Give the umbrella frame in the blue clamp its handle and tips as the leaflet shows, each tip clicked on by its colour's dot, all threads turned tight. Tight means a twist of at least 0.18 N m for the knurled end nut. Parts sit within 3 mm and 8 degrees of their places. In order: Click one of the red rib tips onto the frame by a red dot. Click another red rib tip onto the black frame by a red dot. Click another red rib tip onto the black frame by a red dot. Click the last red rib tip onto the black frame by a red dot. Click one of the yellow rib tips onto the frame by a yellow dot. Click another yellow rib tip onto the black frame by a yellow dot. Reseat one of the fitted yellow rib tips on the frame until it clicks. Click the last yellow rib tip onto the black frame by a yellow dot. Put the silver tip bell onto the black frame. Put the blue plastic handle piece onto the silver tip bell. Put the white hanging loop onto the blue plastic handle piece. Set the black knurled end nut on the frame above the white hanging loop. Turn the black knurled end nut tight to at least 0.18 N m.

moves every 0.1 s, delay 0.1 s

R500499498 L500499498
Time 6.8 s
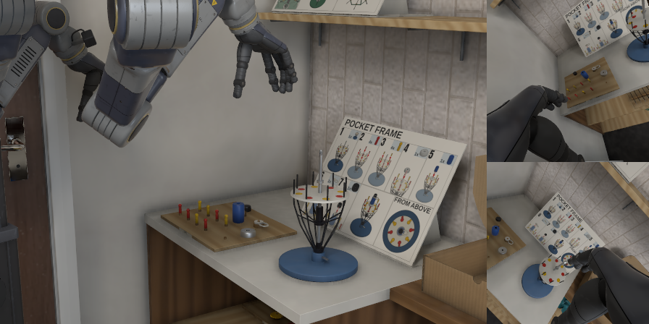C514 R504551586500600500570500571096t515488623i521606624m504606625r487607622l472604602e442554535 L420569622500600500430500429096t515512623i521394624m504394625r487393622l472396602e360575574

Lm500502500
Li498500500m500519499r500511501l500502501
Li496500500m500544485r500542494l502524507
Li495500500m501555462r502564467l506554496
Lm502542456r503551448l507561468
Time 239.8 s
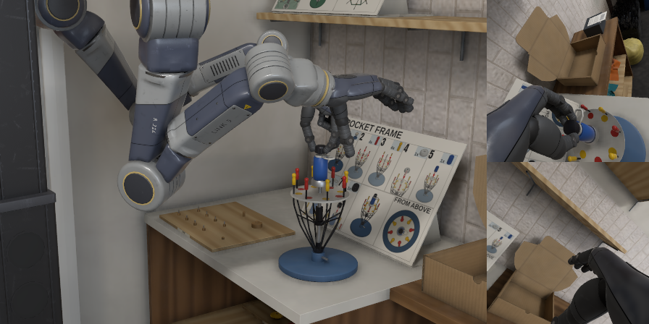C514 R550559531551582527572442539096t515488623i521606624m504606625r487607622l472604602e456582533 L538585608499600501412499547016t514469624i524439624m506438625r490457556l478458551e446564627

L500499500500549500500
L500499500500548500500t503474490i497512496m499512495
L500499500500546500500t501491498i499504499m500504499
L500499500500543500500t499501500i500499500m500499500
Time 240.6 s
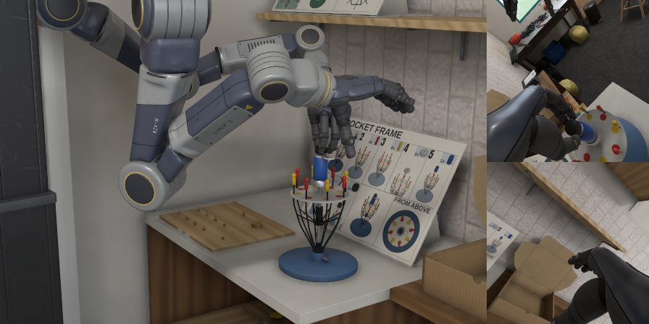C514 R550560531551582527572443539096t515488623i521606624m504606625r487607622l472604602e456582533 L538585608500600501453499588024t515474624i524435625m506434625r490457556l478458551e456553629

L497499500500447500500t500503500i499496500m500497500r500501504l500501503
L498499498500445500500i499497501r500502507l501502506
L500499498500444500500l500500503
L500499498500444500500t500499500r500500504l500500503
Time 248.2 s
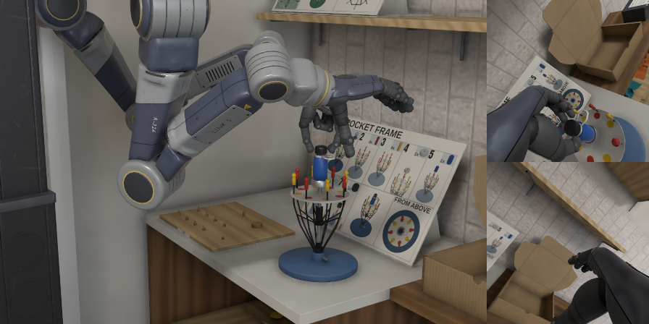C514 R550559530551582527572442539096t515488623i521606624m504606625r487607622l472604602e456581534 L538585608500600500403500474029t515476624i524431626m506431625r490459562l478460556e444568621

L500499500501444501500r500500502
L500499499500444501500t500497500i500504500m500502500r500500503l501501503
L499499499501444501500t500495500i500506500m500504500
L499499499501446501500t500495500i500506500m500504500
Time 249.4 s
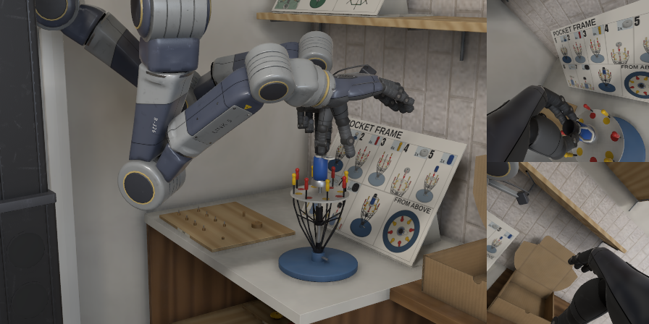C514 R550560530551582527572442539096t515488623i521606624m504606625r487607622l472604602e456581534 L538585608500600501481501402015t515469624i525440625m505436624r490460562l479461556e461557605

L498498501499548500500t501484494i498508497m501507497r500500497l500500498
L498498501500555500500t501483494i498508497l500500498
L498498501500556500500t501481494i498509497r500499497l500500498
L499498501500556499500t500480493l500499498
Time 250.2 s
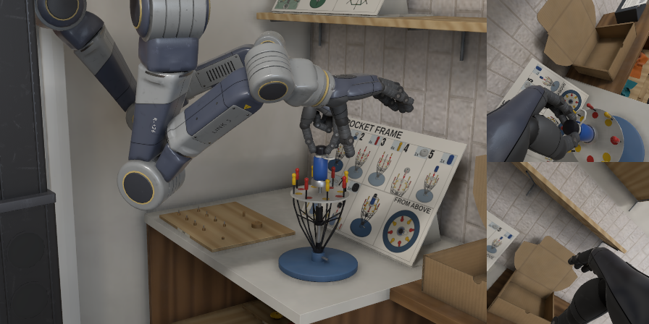C514 R550559530551582527572442539096t515488623i521606624m504606625r487607622l472604602e456581534 L538585608499600500402499520016t516469624i524439625m506436624r490458556l479459551e444566626

L500498501500556499500
L500498501499556500500
L501498501499554500500t499487496i499506498m500505498r500499500
L501497500499550499500t500498500i500501500m500501500r500499500
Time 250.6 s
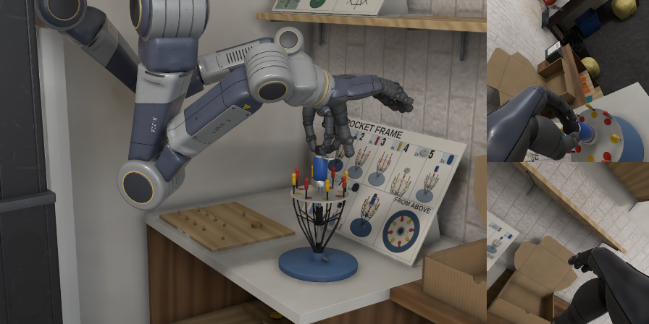C514 R549559531551582527572442539096t515488623i521606624m504606625r487607622l472604602e456581534 L537585608499600501448498585017t516469624i524439625m506436624r490458556l478459551e454554631

L501498500499544499500t500501500i500499500m500499500r500501500
L500498500499518499500t499503500i500498500m500497500r500501500
L499498499500484500500t499503500i499497500m500496500
L498498500500462500500t499503500e471532510
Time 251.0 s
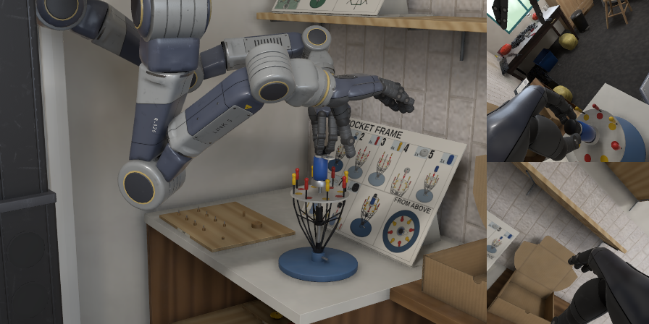C514 R550560530551582527572443539096t515488623i521606624m504606625r487607622l472604602e456581534 L538585608499600501470499595023t516473624i524436625m506434624r490459556l478459551e459548630

L498498500500452500500i499498500m500499500
L498499500500447500500i500497500r500500501l500501501
L499499499500445499500r500500503l500500502
L499499498500445499500i500498500m500499501r500501504l500501503
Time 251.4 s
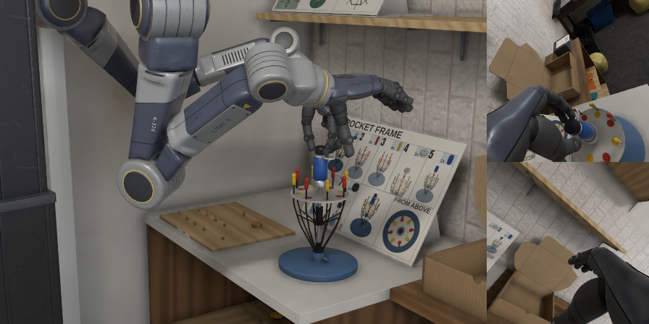C514 R549559531551582527572442539096t515488623i521606624m504606625r487607622l472604602e456581534 L538585608500600501408499539027t516475624i524432626m506432624r490459558l478459552e446562630

L499499498500445500500t499501500i500499500
L500499498500445500500i500499500r500501505l501502505
L500499499500444500500m500499500l501501504
L499500499501444500500r500500504l500500503
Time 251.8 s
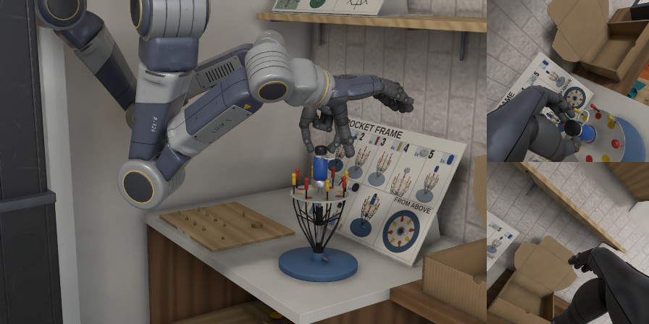C514 R550559530551582527572442539096t515488623i521606624m504606625r487607622l472604602e456581534 L538585608500600499405500468029t515476624i524431626m506431625r490460563l479461557e445567622

L499500499501444501500r500500502l500500502
L499499499501444501500t500496500i500506500m500505500r500500502l500500502
L499499499501444501500m500505500e536473472
L499499499501449501500t500496500i500506500
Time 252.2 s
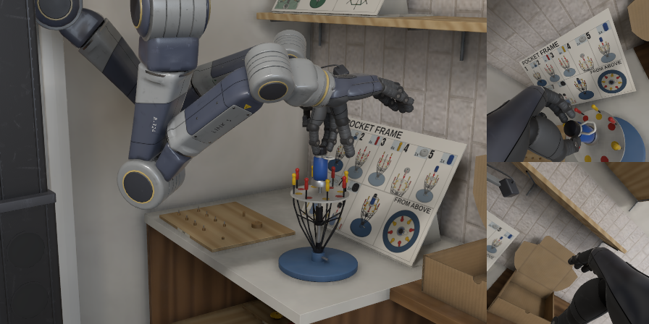C514 R550560530551582527572442539096t515488623i521606624m504606625r487607622l472604602e456581534 L538585608500600500460500408023t515473624i524435626m506434625r490460566l478461559e458560610

L498498499501470500500t500496500m500504500
L498498499500490500500t501495499i499503499m500502499
Lt502483495i498509497m500508497r500499498l501500498
Lt503472489i498515494m499513493r500500497
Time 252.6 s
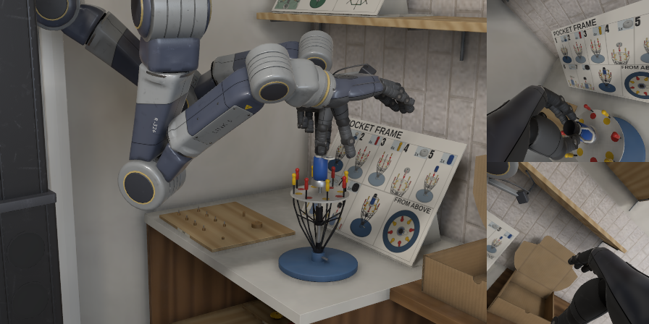C514 R550560530551582527572442539096t515488623i521606624m504606625r487607622l472604602e456581534 L538585608500600500486500401019t515471624i523438625m506436625r490460565l479461559e463555605

L498499500500505500500m499513494l501500497
L499499501500525500500t502473490i498515495m499513495r500500497
L498499501500545500500r500500497l501500498
L497498501500554500500t502478492i497511496m500511496r500500497l501500498
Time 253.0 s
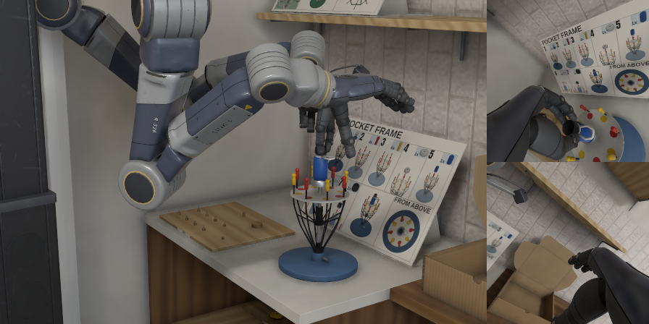C514 R550560530551582527572442539096t515488623i521606624m504606625r487607622l472604602e456581534 L538585608499600500453500412016t515470624i524440625m505438625r490460562l479461556e456561611

L498499501500556500500r500500497l500500498e469519530
L498499501500556500500t500481494i498510497m500509497l500500498
L498499501499556499500t499483494i499509497m500507497r500499497l500500498
L499499501499556499500t498484495m501506497l500499498
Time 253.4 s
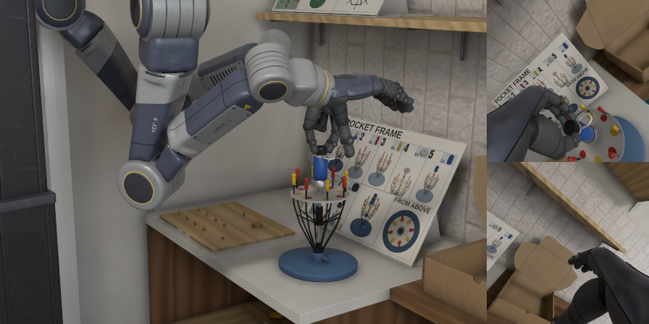C514 R550559530551582527572442539096t515488623i521606624m504606625r487607622l472604602e456582534 L538585608499600500403499475017t517470624i524439625m505438625r490460559l479461553e445567622

L499498501500556499500t498486496i498508498
L499498501500556500500t497487496i498507498m500505498r499499499l500499499
L500498501499556500500t498486496m500506498l500499499
L500498501499556500500r500499499
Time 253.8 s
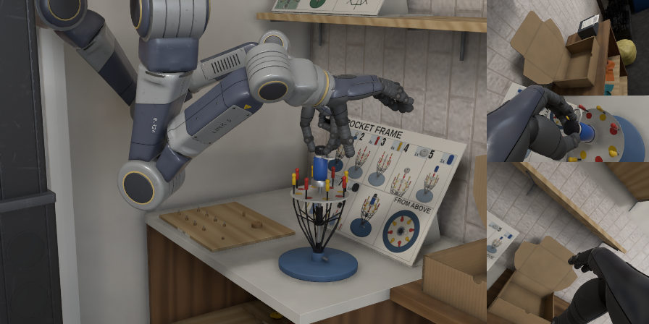C514 R550559531551582527572442539096t515488623i521606624m504606625r487607622l472604602e456582534 L538585608499600501416498555017t516471624i524438625m506437625r490459557l478459552e447561630

L500498501499555499500t499490497i499506498m500504498
L500498501499550499500t500497499i500502499m500501499
L500498500499545500500t500501500i500499500m500499500r500501501l500501501
Lt499503500i500498500m500498500
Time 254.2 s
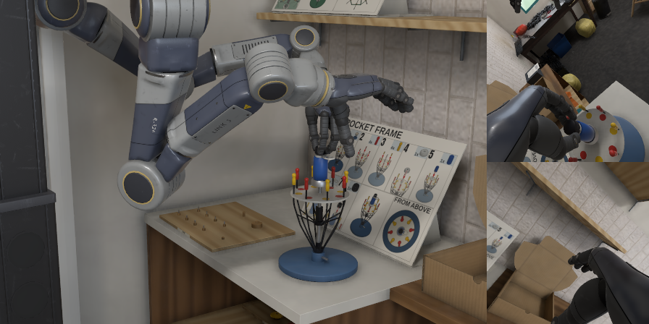C514 R550559531551582527572442539096t515488623i521606624m504606625r487607622l472604602e456581534 L538585608499600501476499597019t517471624i525437626m506437625r490458557l478459551e460546630

L499498500499490500500t499504500i499497500m500496500
L498498500500465499500t499504500i499495500m500495500
L497499500500453499500i499495500r500500503l501500502
L497499500500448500500t499501500r500501504l501501505e467534502
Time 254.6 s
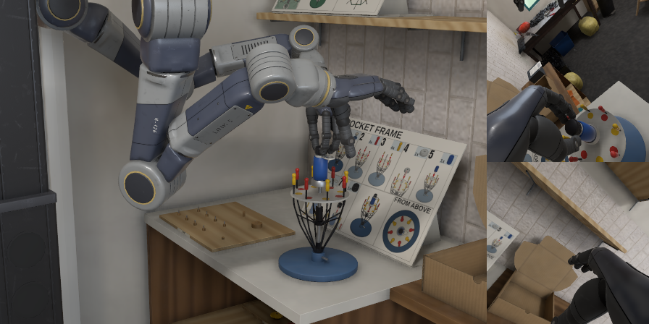C514 R549559531551582527572442539096t515488623i521606624m504606625r487607622l472604602e456581534 L538585608500600501434499575029t516476624i524431626m506432625r490459559l478460553e452555632

L498499499500446500500
L500499498500445500500m500499500r500500505l500500503
L500499498500444500500l500500503
L500499498500444499500r500499503l500500502
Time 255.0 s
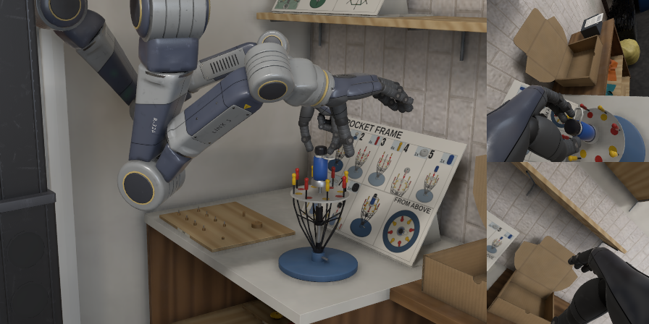C514 R550559530551582527572442539096t515488623i521606624m504606625r487607622l472604602e456582533 L538585608499600500401499513030t515476624i524430626m506431625r490460564l479461558e444565628

L499499499500445499500r500500502
L499500499500445500500l500500501
L499500499500444501500
L500499500501444501500t500497500i500504499m500502500
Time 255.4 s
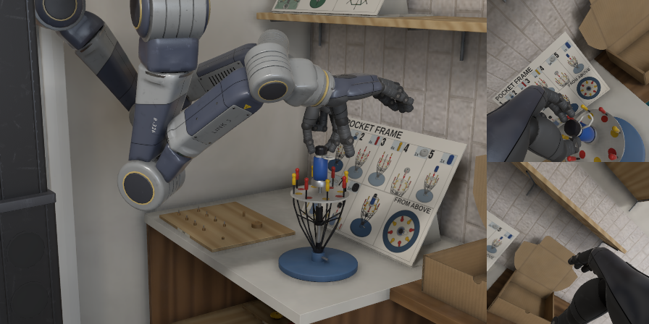C514 R549559530551582527572442539096t515488623i521606624m504606625r487607622l472604602e456582534 L538585608500600499423500436030t515476624i524430626m506431625r490460566l478461559e450565618

L500499500501444501500t500496500i500506499m500504500e536474471
L499499499501446501500t500496500i500505500
L498499498501465501500t500501500i500503500m500504500
L497499499500487500500i500503500m500504500
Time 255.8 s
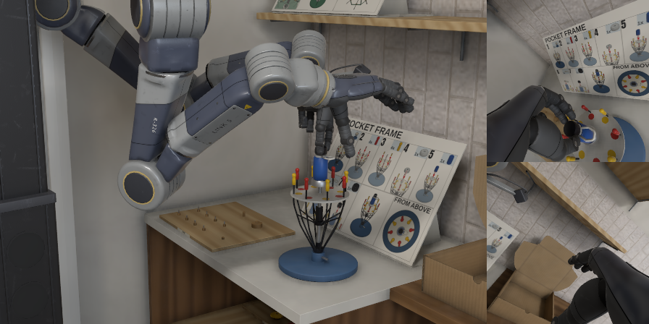C514 R550560530551582527572442539096t515488623i521606624m504606625r487607622l472604602e456581534 L538585608500600501484501401023t515473624i524436625m506434625r490460566l478461560e462555606

Lt501493498m500503499
L497499500500500500500t502480495i499507498m500507497r500500497l501500498
Lt503470489i498512495m500512494
L499499500500503500500t503468487i497515494m499514493l501500497
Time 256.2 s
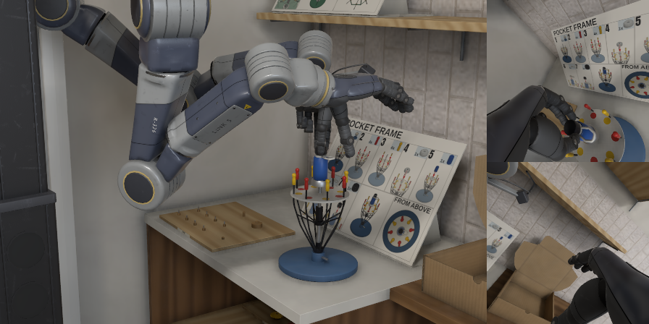C514 R550559531551582527572442539096t515488623i521606624m504606625r487607622l472604602e456582534 L538585608500600500486500401017t516470624i524438625m506437624r490460564l479461558e462555606

L499499501500521500500t503469487i497516494m499515493r500500497l501500497
L499498501500542500500
L498498501500553500500t502473490i498514496m500513495r500500497l500500498e469523532
L498498501499555500500t501477492i499511497m500510497r500500497l500500498
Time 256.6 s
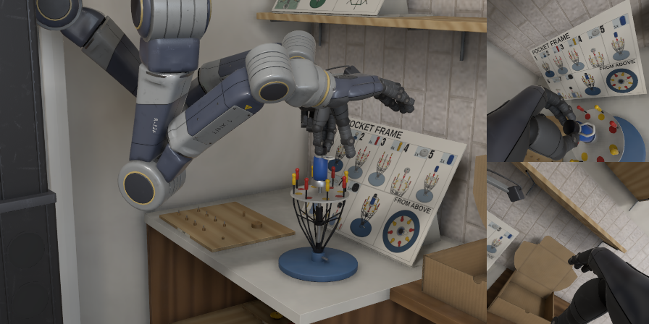C514 R550559530551582527572442539096t515488623i521606624m504606625r487607622l472604602e456582534 L538585608499600500439500421016t516469624i523438625m505438624r491460561l479461555e454563615

L499498501499556500500i499511496m500510496l500500498
L499499500500556499500t500477492r499499497l500499498
L499499500500555499500t500481494i498509497m500508497l500499498
L499498501499555500500t500483494i498508497m500507497
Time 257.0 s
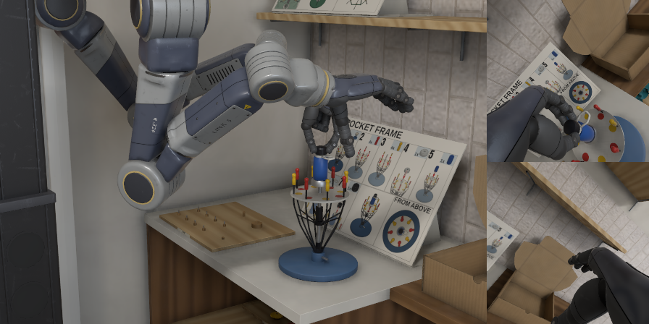C514 R550559530551582527572442539096t515488623i521606624m504606625r487607622l472604602e456582534 L538585608499600501400499492017t516470624i524439625m506438624r490460558l479460552e444567625

L499498501499556500500t500484495i499507498r500499499l500499499
L499498501499556499500t499484495l500499499
L499498501499556500500t499481494i499509497m500508497r500498499
L500498500499555500500t499484495i498508497m500507497
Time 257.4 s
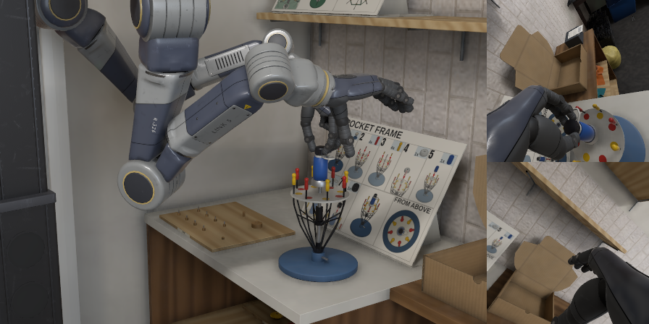C514 R550559531551582527572442539096t515488623i521606624m504606625r487607622l472604602e456581534 L537585608499600502434498575017t516470624i524438625m506437625r490458556l478459551e449559632

L500498500499551500500t500494498i499503499m500503499r499500500
L500498500499546500500t500501500i500499500m500499500r500501501
L500498500499530500500t500502500i500498500m500498500
L499498499499497500500t499503500i500497500m500497500
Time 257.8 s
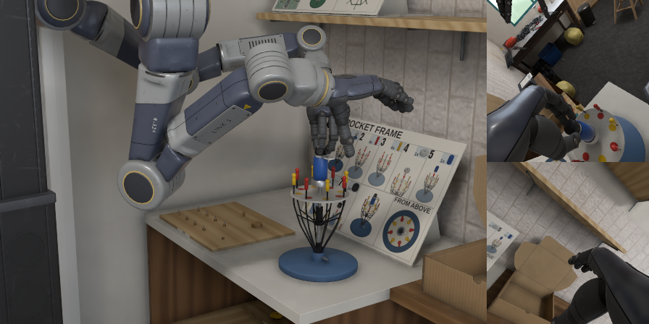C514 R550559530551582527572442539096t515488623i521606624m504606625r487607622l472604602e456581534 L538585608500600501482499598021t517472624i524436625m506436625r490459557l478459551e461544630

L498498499499469500500t499503500i500497500m500496500e476527510
L497499500500455500500t499502500
L497499500500449500500
L498499499500445500500i500498500m500499500r500500503l500500503
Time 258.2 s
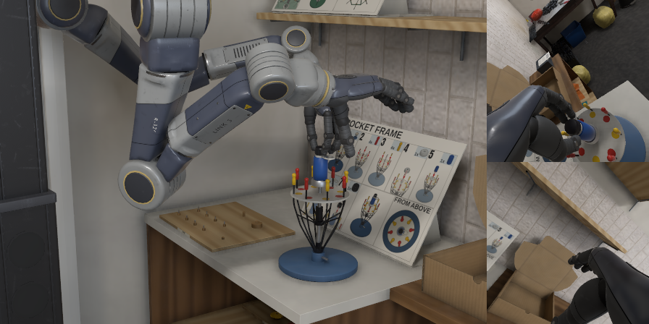C514 R549559531551582527572442539096t515488623i521606624m504606625r487607622l472604602e456581534 L538585608500600501430499571027t516475624i524433625m506432625r490459557l478459551e449557633

L499498498499444500500m500499500r500501504l500501503
L500498498500445500500t499501500l501502506
L500499498500445500500r500501505
L499500499500444500500l500500503
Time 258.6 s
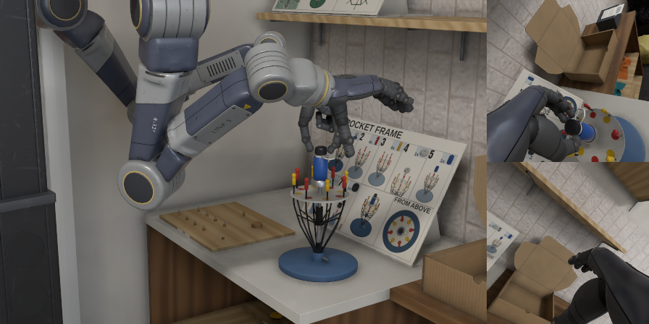C514 R550559530551582527572443539096t515488623i521606624m504606625r487607622l472604602e456581534 L538585608500600500400500497029t515475624i524431625m506431625r490460562l479461557e443566627

L499500499501444500500r500499503l500500502
L500499499501444500500r500500502l500500502e526489477
L500499500501444501500t500499500i500501500m501501500r500500502
L499499500501444501500t500496500i500504500m501504500
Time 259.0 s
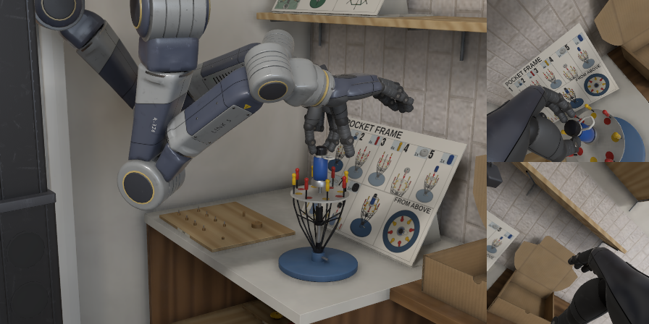C514 R550559530551582527572442539096t515488623i521606624m504606625r487607622l472604602e456581534 L538585608500600500444500417028t515475624i524432625m506432625r490460566l479461559e453563617

L499499499500445501500
L498499498500461500500t500496500i500504500m500504500
L498498498501483500500t500499500i499500500m499500500
L497499500t501489497i499505499m499505498r500500499l500500499
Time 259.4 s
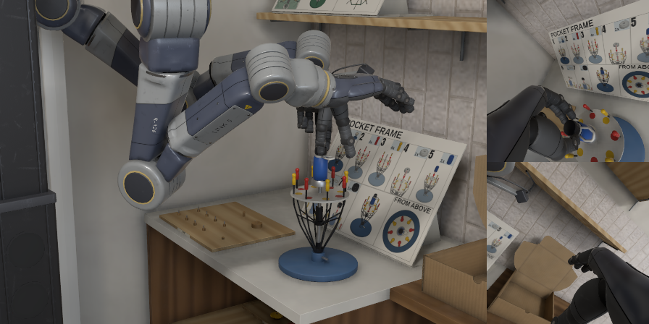C514 R550560530551582527572443539096t515488623i521606624m504606625r487607622l472604602e456581534 L538585608500600500486500401022t515472624i524435625m506434625r490460566l479461559e462555606

Lt502481494i498508497m499509496r500500497l501500497
L498499501500501500500t501486496i499507498m500507498
L499499501500517500500t501484495i499507498m500506498r500500497
L499499501500539500500t502481494i499509498m500508498r500500497l500500498e478520526
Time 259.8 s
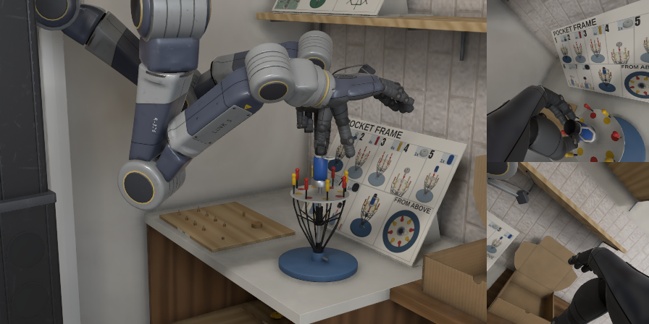C514 R550560530551582527572442539096t515488623i521606624m504606625r487607622l472604602e456581534 L538585608500600501469500405018t515470624i523437625m506436624r490460563l479461557e461557608

L498499501499552500500t502477492i499510497m500509496l500500498
L498499501499556500500t502474490i498511496m500511495r500500497l500500498
L499499501500556500500t502471488i498513495m500512494r500500497l501499498
L499498500500556499500m500512495l500499498e475508527
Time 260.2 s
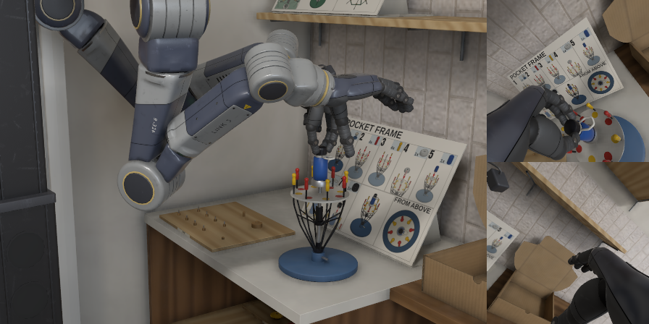C514 R550559531551582527572442539096t515488623i521606624m504606625r487607622l472604602e456582533 L538585608499600500414499448017t516470624i523438625m506437624r490460560l479460554e448565620

L499498500500556499500t501470488i498514495m500513495r500499498l500499498
L499498500499556499500t501471488r500499498l500499498
L499498500499556500500t501473489i498513496m499512495
L499498500499556500500t501475491i498512497m499512496r499499499l500499499
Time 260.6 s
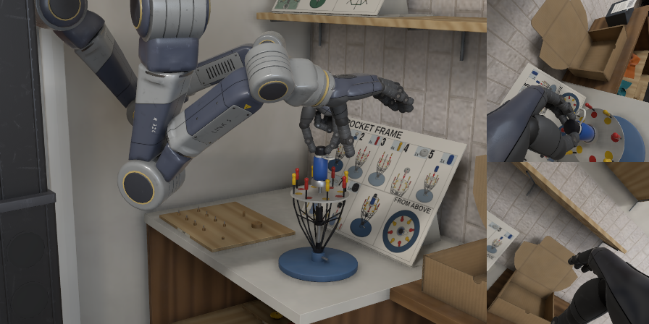C514 R550559531551582527572442539096t515488623i521606624m504606625r487607622l472604602e456581534 L537585608499600501404499528017t515469624i524438625m506437624r491459557l479459552e444564630

L499498500499556499500t501477492i498511497m499511496
L499498500499556499500t501480493i498509497m500509496
L500498500499553500500t500491497i499504498m500504498
L500498500499547500500t500501500i500500499m500500499r501500500
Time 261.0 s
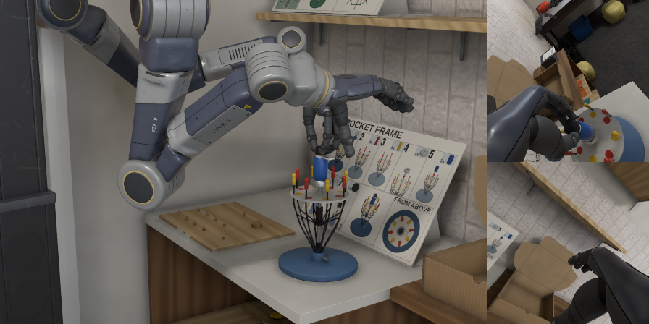C514 R550559531551582527572442539096t515488623i521606624m504606625r487607622l472604602e456581534 L537585608499600501455499589017t516469624i524437625m506437625r490459557l478458551e455551633

L499498499499535499500t500502500i500499500m500498500
L499498499500504499500t499503500i500498500m500497500
L498498500500474500500t499503500i500497500m500496500
L497499501500457500500t499502500i500497500
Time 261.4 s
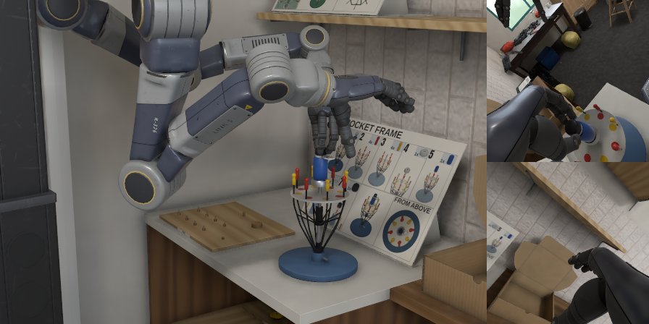C514 R550560530551582527572443539096t515488623i521606624m504606625r487607622l472604602e456581534 L538585608500600501465499594024t516473624i524434625m505433624r491459557l478458551e457548633

L498499500500449500500t500502500r500501501l500501501
L498499499500446500500i500498500r499501502l500502503e470530499
L499499499500445500500t500501500r499501506l500501504
L500499498500444500500m501499500r499500504l500501503
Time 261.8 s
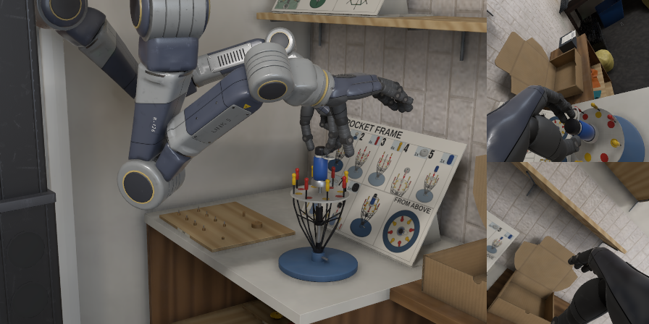C514 R549559531551582527572442539096t515488623i521606624m504606625r487607622l472604602e456581534 L537585608499600501409499541028t516475624i524432625m505432624r490460559l478460554e444562632

L500499498500444500500m501499501r500500503l501502503
L499499499500445500500r500500502l501502503
L499500499501445500500r500500502
L499500499501444500500r500500502
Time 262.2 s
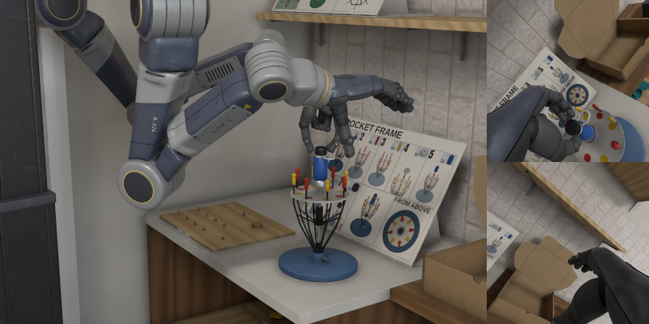C514 R550559530551582527572442539096t515488623i521606624m504606625r487607622l472604602e456581534 L537585608500600500408500461029t516475624i524431625m506431625r490460563l479462558e446566623

L500499500501444500500r500500502l500500501
L499500500500444501500t499496501i499504501m500505500r500500502l500499502e535478472
L499500499500444501500
L498499499501456501500t500496500i500505500m500505500
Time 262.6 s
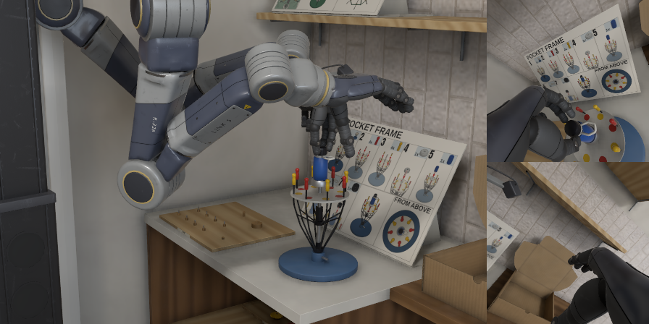C514 R550560530551582527572442539096t515488623i521606624m504606625r487607622l472604602e456581534 L538585608500600499467500405024t515474625i524434626m506434626r490460566l479461559e459558611

L498498499501479501500t501496499i500502499m500501499
L498499500500494500500t502487496i499505498m500505498r500499498l500500498
Lt502480493i498509497m499509496r500500497l501500497
Lt503474490i498512496m499512495
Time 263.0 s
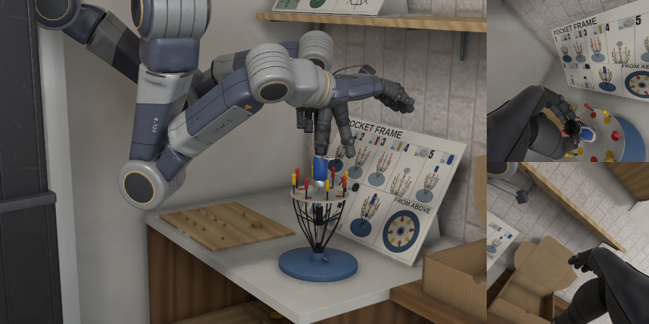C514 R550559530551582527572442539096t515488623i521606624m504606625r487607622l472604602e456581534 L538585608500600500486500401019t515470624i523436625m506436625r490460564l479461558e463554607

L499498501500513500500t503472489i498514495m499513494r500500497l501499497
L499498502500535500500t503470488i498515495m500514494r500500497
L499498502500550500500t503471488m500513494l500500498
L499498501500556499500t503472489i499514496m500511495r500500497l500500498e468520533
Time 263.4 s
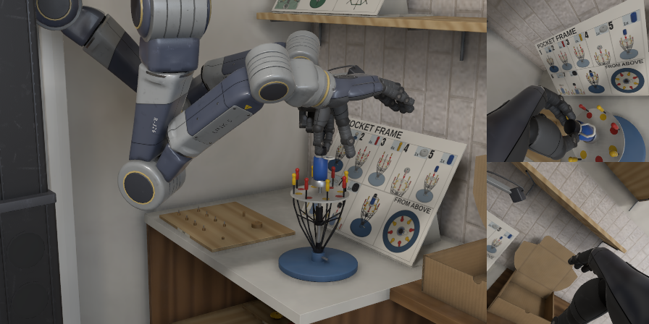C514 R550559530551582527572442539096t515488623i521606624m504606625r487607622l472604602e456581534 L538585608499600500446499416017t515470624i523437625m506438624r490460561l479460555e455561614

L499498501500557499500t502474490i499512496m499510496l500500498
L499498500500556499500t502477491i498510496m499508496r500499497l500499498
L499498500500556499500t501480493i498509497m500507497l500499498
L499497500500557499500t501482494i498508497m500506497l500499498
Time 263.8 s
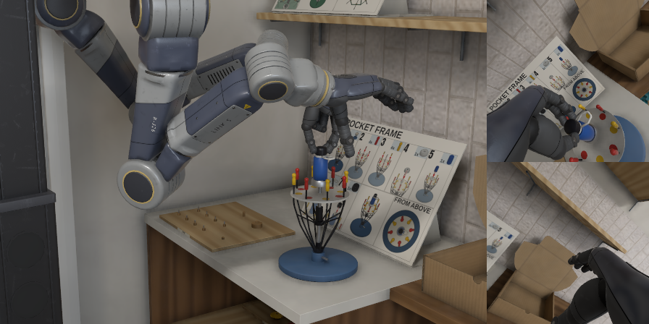C514 R550559531551582527572442539096t515488623i521606624m504606625r487607622l472604602e456581534 L537585608499600501402499483017t515469624i523437625m506438624r490459558l478459553e444566626

L499497500499557499500i499509497r500499499
L499497500499556499500l500499499
L499497500499556499500t501481494i499510497m500508497r499499499
L499497499499557499500t501479492i498512496m500509496r499499499
